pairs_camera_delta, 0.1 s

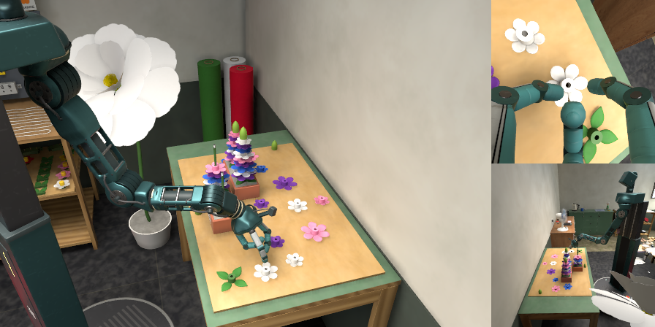R 47 276 1224, 41 90 18, -65 42 -64, 31, tips 0 -22 144, 25 14 153, 19 -11 99. Base. Camera 1731, -1 -84 -55

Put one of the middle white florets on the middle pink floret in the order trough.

position x=+4 y=+18 z=+7 rotation rx=+0.0 ry=+0.5 rz=+0.4 grip=-1 thumb thumb_x=+0 thumb_y=+0 thumb_z=+0 index index_x=-1 index_y=+0 index_z=+1 middle middle_x=+0 middle_y=+0 middle_z=+0 | base forward=+0 left=+0 turn_left=+0.0
